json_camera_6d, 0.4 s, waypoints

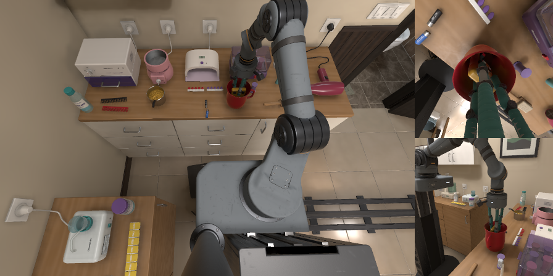R 163 -255 962, -1 39 92, -2 -92 39, 33. Base. Camera 902, 0 -40 -92
{"arm": {"position": [0.163, -0.255, 0.962], "rotation": [-1.000, 0.016, -0.017, -0.021, -0.920, 0.390], "gripper": 0.033}, "base": [0.000, 0.000, 0.000]}

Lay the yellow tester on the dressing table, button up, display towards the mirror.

{"arm": {"position": [0.148, -0.312, 0.815], "rotation": [-1.000, 0.018, -0.019, -0.023, -0.942, 0.336], "gripper": 0.022}, "base": [0.000, 0.000, 0.000]}
